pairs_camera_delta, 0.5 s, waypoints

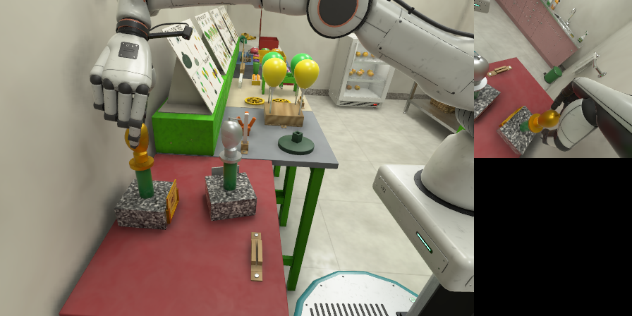R -221 -60 601, -18 85 49, 15 52 -84, 34, tips 21 28 176, 22 105 178, 9 61 105, -14 57 94, -31 55 84. Base. Camera 506, 4 -85 -52

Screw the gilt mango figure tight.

position x=+0 y=+0 z=+0 rotation rx=-0.1 ry=+1.3 rz=+0.7 grip=-13 thumb thumb_x=+0 thumb_y=+8 thumb_z=+0 index index_x=+0 index_y=-12 index_z=+0 middle middle_x=+0 middle_y=+0 middle_z=+0 ring ring_x=+0 ring_y=+0 ring_z=-1 little little_x=+1 little_y=+0 little_z=+0 | base forward=+0 left=+0 turn_left=+0.0
